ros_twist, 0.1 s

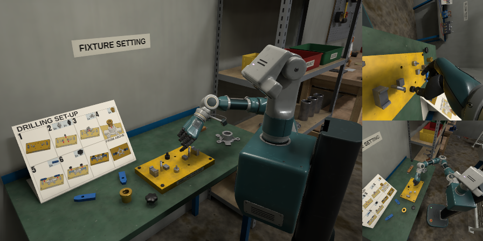R 453 -183 103, 52 19 -83, -34 94 0, 23, tips 15 20 124, 15 74 126, 6 43 73, -10 40 65, -21 39 59. Base. Camera -58 656 678, 48 -77 -42, -85 -53 0

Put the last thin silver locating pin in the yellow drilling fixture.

twist: {linear: {x: 0.070, y: -0.260, z: 0.027}, angular: {x: 0.01, y: 0.01, z: -0.77}}
gripper: {position: 0.024}
thumb: {thumb_x: 0.000, thumb_y: 0.000, thumb_z: 0.000}
index: {index_x: 0.000, index_y: 0.000, index_z: 0.000}
middle: {middle_x: 0.000, middle_y: 0.000, middle_z: 0.000}
ring: {ring_x: 0.000, ring_y: 0.000, ring_z: 0.000}
little: {little_x: 0.000, little_y: 0.000, little_z: 0.000}
cmd_vel: {linear: {x: 0.000, y: 0.000}, angular: {z: 0.00}}
